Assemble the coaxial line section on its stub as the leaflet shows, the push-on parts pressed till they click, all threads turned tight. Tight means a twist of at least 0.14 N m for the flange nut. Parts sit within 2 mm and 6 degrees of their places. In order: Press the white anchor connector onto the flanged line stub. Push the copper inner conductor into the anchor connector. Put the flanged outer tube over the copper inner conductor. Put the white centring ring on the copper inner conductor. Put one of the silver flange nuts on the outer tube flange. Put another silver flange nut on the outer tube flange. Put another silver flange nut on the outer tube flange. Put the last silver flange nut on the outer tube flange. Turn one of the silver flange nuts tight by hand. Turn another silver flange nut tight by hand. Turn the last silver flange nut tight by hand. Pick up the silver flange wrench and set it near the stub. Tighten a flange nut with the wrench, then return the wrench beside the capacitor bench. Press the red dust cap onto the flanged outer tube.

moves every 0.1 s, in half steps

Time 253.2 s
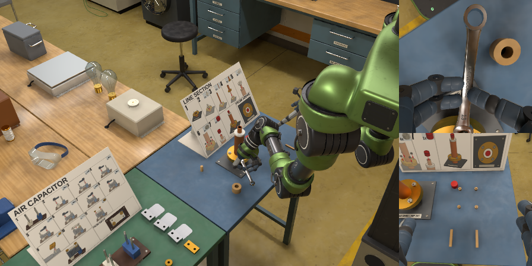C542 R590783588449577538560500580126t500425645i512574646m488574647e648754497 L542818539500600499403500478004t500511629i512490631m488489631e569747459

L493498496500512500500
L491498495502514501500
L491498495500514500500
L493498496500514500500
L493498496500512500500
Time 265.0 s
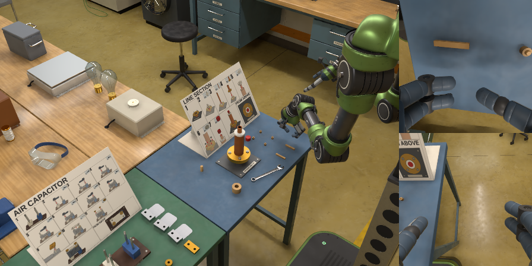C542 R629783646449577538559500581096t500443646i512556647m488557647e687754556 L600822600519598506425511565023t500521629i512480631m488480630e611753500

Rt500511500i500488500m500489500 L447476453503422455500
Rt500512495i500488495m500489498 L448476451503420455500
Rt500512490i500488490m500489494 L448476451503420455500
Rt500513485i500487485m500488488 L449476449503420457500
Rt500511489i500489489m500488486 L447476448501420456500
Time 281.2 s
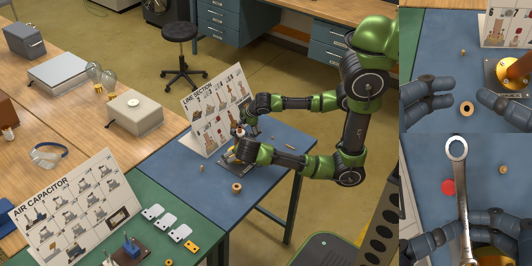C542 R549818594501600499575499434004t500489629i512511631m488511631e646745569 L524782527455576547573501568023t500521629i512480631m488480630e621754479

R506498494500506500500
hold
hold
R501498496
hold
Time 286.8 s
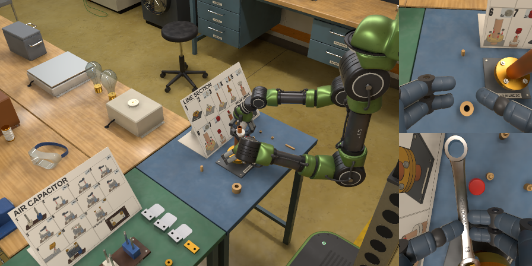C542 R543818599500600499593499463004t500489629i512511631m488511631e641742574 L524782527455576547573501568023t500521629i512480631m488480630e621754479

R500498492
R500498492
hold
hold
R504496499
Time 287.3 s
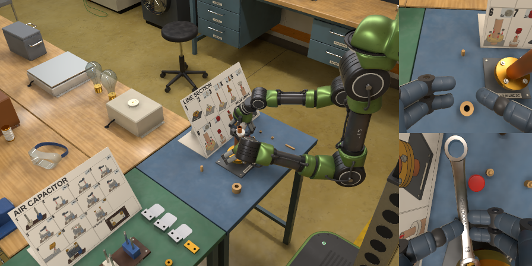C542 R542818598500600499593499463004t500489629i512511631m488511631e641742573 L524782527455576547573501568023t500521629i512480631m488480630e621754479

R507496498500502500500
R509498498
R509498497500504500500
R511498497500506500500
R511498497500508500500
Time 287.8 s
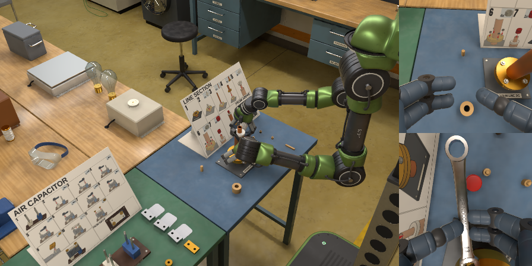C542 R543818597500600499592499461004t500489629i512511631m488511631e642743573 L524782527455576547573501568023t500521629i512480631m488480630e621754479

R511498497500510500500
R511498497502510501500
R512498495502510501500
R512498495500510500500
R510498495500510500500
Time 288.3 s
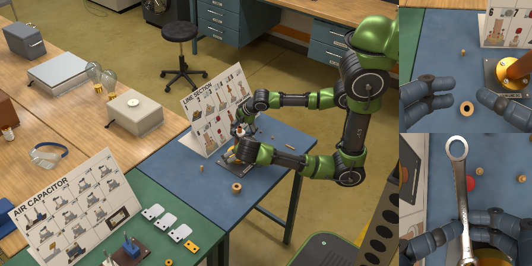C542 R545818597500600499588500453004t500489629i512511631m488511631e644744572 L524782527455576547573501568023t500521629i512480631m488480630e621754479

R509498497500510500500
R510498495500510500500
R510498495500510500500
R510498495500510500500
R510498495500510500500
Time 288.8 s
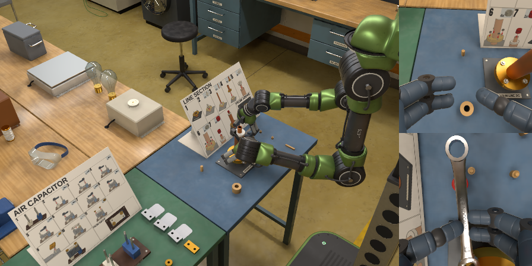C542 R546818596500600499584499445004t500489629i512511631m488511631e645745571 L524782527455576547573501568023t500521629i512480631m488480630e621754480

R510498495500510500500
R510498495500510500500
hold
R506498495500504500500
hold
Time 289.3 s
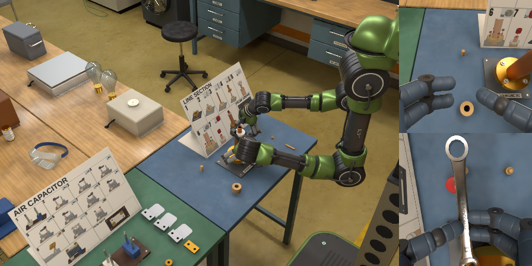C542 R547818595500600499580499440004t500489629i512511631m488511631e645745570 L524782527455576547573501568023t500521629i512480631m488480630e621754479

R503498497
hold
hold
R502498499
hold
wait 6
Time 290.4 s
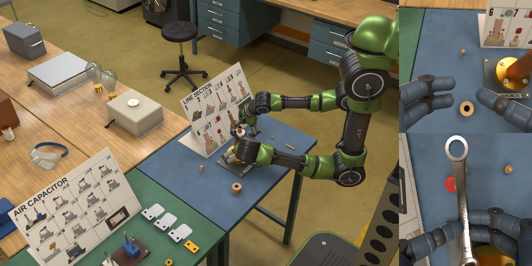C542 R547818594500600499579499439004t500489629i512511631m488511631e645745570 L524782527455576547573501568023t500521629i512480631m488480630e621754479

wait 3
R499498496500498500500
R496498493
hold
R499498496
R503498497500502500500
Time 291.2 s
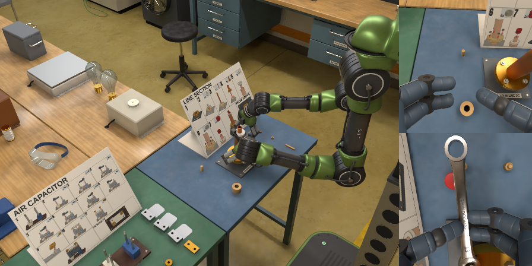C542 R547818593500600499580499440004t500489629i512511631m488511631e644745570 L524782527455576547573501568023t500521629i512480631m488480630e621754479

R507498496500506500500
R509498497500510500500
R509498497500512500500
R510498495500514500500
R510498495502514501500
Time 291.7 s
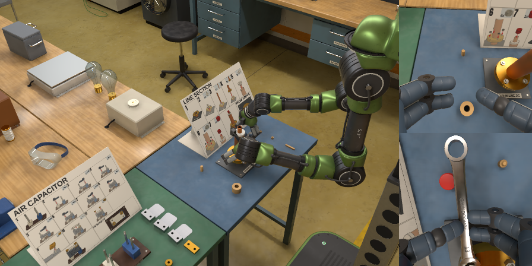C542 R548818592500600499575499434004t500489629i512511631m488511631e645745569 L524782527455576547573501568023t500521629i512480631m488480630e621754479

R510498495500514500500
R510498495500514500500
R510498495500512500500
R510498495500512500500
R508498494500512500500
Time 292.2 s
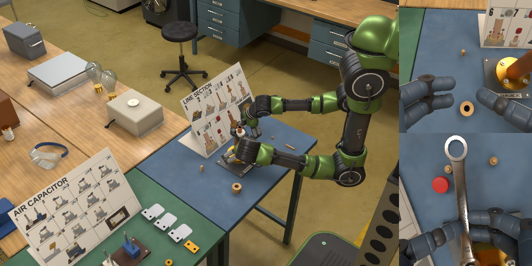C542 R549818591500600499568499427004t500489629i512511631m488511631e646745568 L524782527455576547573501568023t500521629i512480631m488480630e621754479

R508498494500514500500
R508498494500514500500
R508498494500514500500
R508498494500514500500
R508498494500512500500
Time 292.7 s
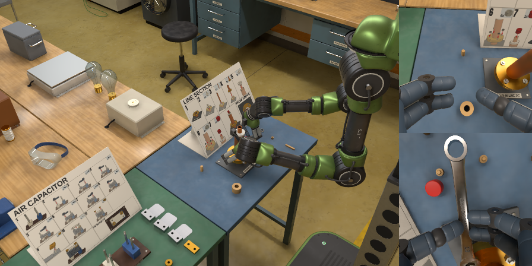C542 R551818590500600499560499420004t500489629i512511631m488511631e646745567 L524782527455576547573501568023t500521629i512480631m488480630e621754479

R508498494500512500500t500515489m500486491
R508498494500514500500
R509498492500514500500
R509498492500514500500
R508498494500514500500
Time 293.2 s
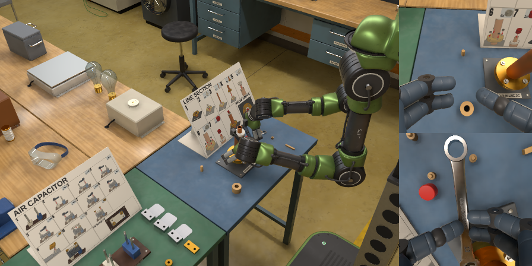C542 R552818588500600499552499414004t500489629i512511631m488511631e646745566 L524782527455576547573501568023t500521629i512480631m488480630e621754480

R508498494500514500500
R506498494500512500500
R507498492500512500500
R507498492500514500500
R507498492500514500500
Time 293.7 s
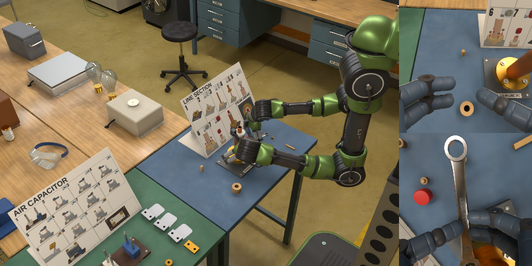C542 R553818586500600499543499410004t500489629i512511631m488511631e645745565 L524782527455576547573501568023t500521629i512480631m488480630e621754480

R506498494500514500500
R506496494500514500500
R506496494500514500500
R506498494500512500500
R506498494500512500500
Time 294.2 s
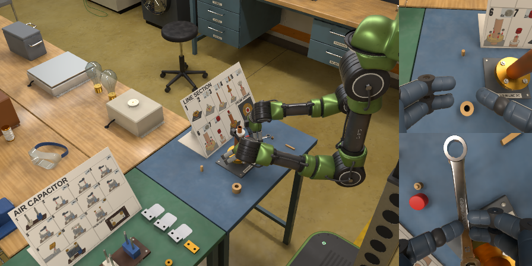C542 R554818585500600499533499406004t500489629i512511631m488511631e644745565 L524782527455576547573501568023t500521629i512480631m488480630e621754479

R504498493500514500500
R505498491500514500500
R505498491500514500500
R504498493500514500500
R504498493500514500500
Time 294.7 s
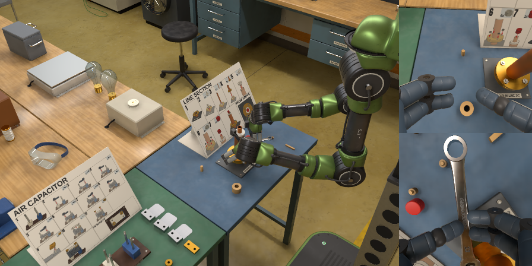C542 R554818583500600500523500403004t500489629i512511631m488511631e643744564 L524782527455576547573501568023t500521629i512480631m488480630e621754479

R504498493500514500500
R505498491500514500500
R505498491500514500500
R504498493500514500500
R504498493500514500500
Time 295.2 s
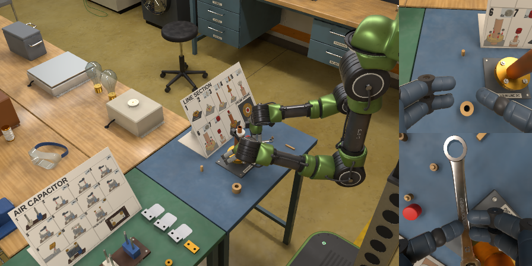C542 R555818581500600500513500401004t500489629i512511631m488511631e642744563 L524782527455576547573501568023t500521629i512480631m488480630e620754479

R504498493500514500500
R504498493500514500500
R504498493500514500500
R504498493500514500500
R504498493500514500500
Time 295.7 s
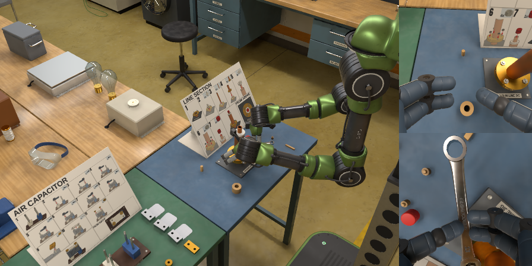C542 R555818579500600500503500400004t500489629i512511631m488511631e640743562 L524782527455576547573501568023t500521629i512480631m488480630e621754479

R502498492500514500500
R502498492500514500500
R503498490500514500500
R503498490500514500500
R502498492500514500500
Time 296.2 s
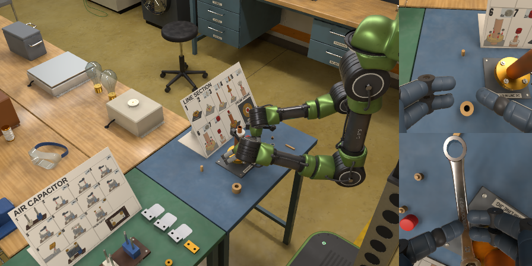C542 R555818577500600500493500400004t500489629i512510631m488511631e638741562 L524782527455576547573501568023t500521629i512480631m488480630e621754479

R502498492500514500500
R502498492500514500500
R502498492500516500500
R502498492498516499500
R502498492498514499500
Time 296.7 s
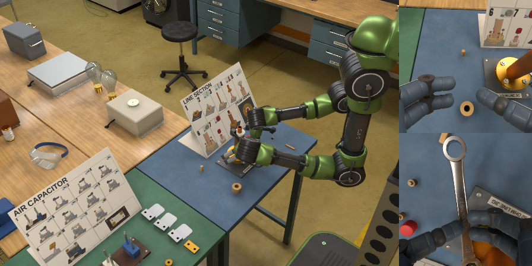C542 R555818575500600500482500402004t500489629i512510631m488511631e635740561 L524782527455576547573501568023t500521629i512480631m488480630e621754479

R501498496500510500500
R502498499
hold
hold
R502498499500506500500
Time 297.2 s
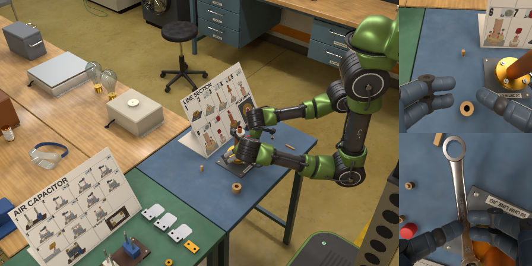C542 R555818574500600500479500402004t500489629i512510631m488511631e634739561 L524782527455576547573501568023t500521629i512480631m488480630e621754479

R501498496500510500500
hold
hold
hold
R504498501500500500500
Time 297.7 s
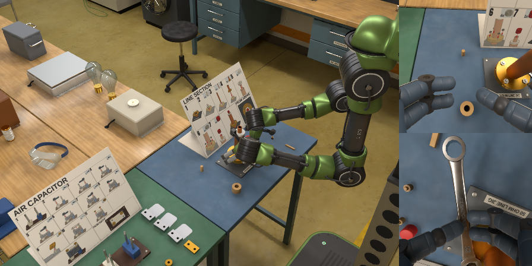C542 R555818574500600501476501403004t500489629i512510631m488511631e633739560 L524782527455576547573501568023t500521629i512480631m488480630e621754479

R503498503500496500500
R505498506498494499500
R506498506498494499500
R511498505499496502500
R520498504
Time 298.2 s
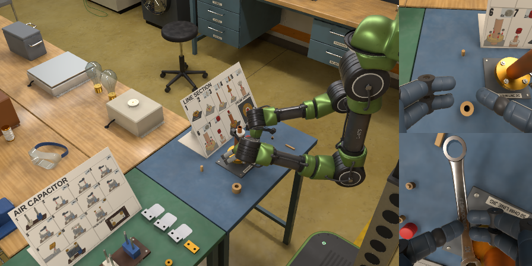C542 R555818575500600500480500402004t500489629i512510631m488511631e635740561 L524782527455576547573501568023t500521629i512480631m488480630e621754479

R524498503
R524496503
R522488504
R517478507
R516470509500498500500
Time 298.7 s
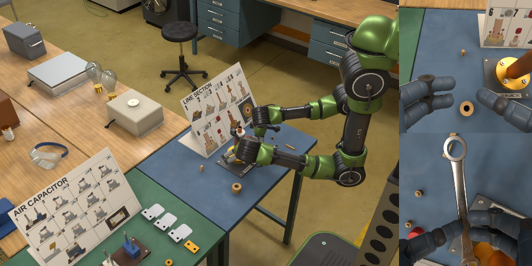C542 R560815576500600500480500402004t500489629i512510631m488511631e641743561 L524782527455576547573501568023t500521629i512480631m488480630e621754479

R518466510500492500500
R520472508500482500500
R523482507500472500500
R527490506498464499500
R531492507498458499500
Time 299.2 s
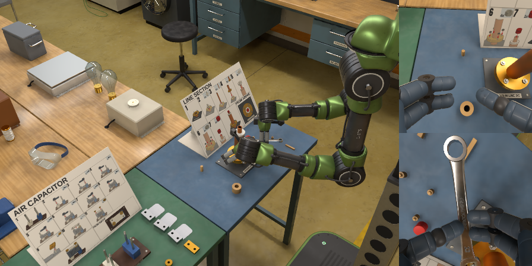C542 R564811578500600499498499400004t500489629i512510631m488511631e649747562 L524782527455576547573501568023t500521629i512480631m488480630e621754480

R533496508500456500500
R531498507500456500500
R528502504500460500500
R520504502499464502500
R508514500501474502500
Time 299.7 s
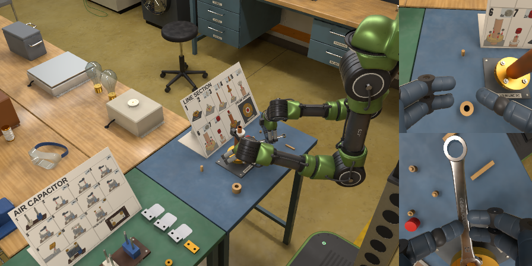C542 R570811579500600499530499405004t500489629i512510631m488511631e660751563 L524782527455576547573501568023t500521629i512480631m488480630e620754480

R497524497501484502500
R491528495
R489526495
R493516496
hold
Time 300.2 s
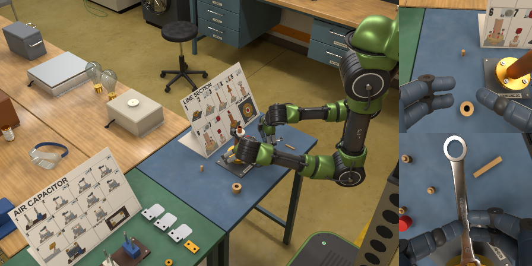C542 R567817578500600500534500406004t500489629i512510631m488511631e660751562 L524782527455576547573501568023t500521629i512480631m488480630e620754480

hold
hold
R502502499500498500500
R499506498500496500500
R497504497
R495502496
